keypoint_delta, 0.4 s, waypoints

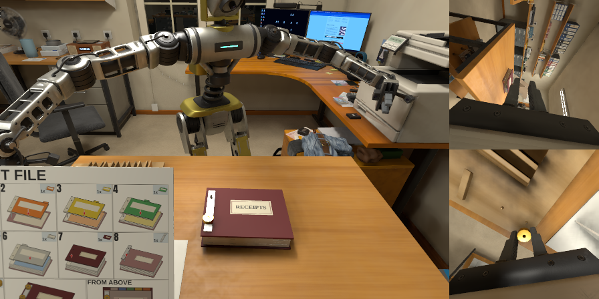R -504 493 454, 0 100 0, 74 0 -67, 26. L 574 339 792, -44 11 -89, -9 -99 -8, 19. Base. Camera 1327, 0 55 84, 100 -1 0

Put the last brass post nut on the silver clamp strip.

R543444502517500481483500519 L501501501500498501499498500 B500500500
